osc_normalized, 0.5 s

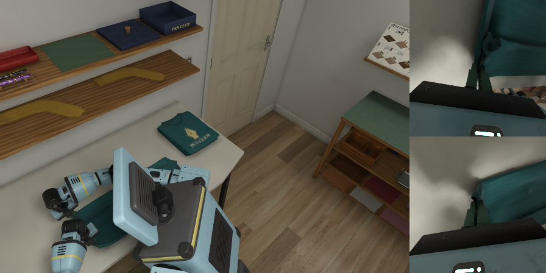R 616 -87 47, -17 -20 -96, -59 -76 26, 4. L 464 26 47, -17 -21 -96, -60 -75 27, 6. Base. Camera -44 642 1456, 5 -71 -70, -99 -15 8

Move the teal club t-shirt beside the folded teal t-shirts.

[-0.016, -0.020, 0.054, 0.016, -0.006, 0.003, 1.00, -0.015, -0.014, 0.054, 0.016, -0.020, 0.003, 0.87, 0.000, 0.000, 0.000]
